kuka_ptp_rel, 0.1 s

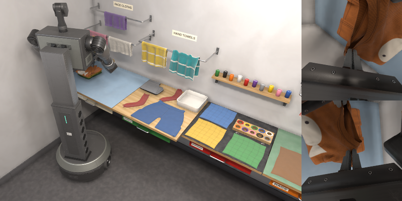R joints 34 3 -56 92 -48 -84 32, 519 26 915, 55 7 -83, 81 -31 50, 6. L joints 24 5 -21 94 -52 -93 -25, 569 146 915, 44 11 -89, -90 14 -42, 3. Torso joints 880. Base. Camera -1526 -961 2112, 79 14 -60, 19 -98 3

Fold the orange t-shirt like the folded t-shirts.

R: PTP_REL {A1 -0.07, A2 0.01, A3 0.04, A4 0.13, A5 -0.04, A6 -0.10, A7 0.01}
R: GRIP(5.4)
L: PTP_REL {A1 0.01, A2 -0.05, A3 0.06, A4 0.05, A5 -0.01, A6 -0.08, A7 -0.05}
L: GRIP(5.8)
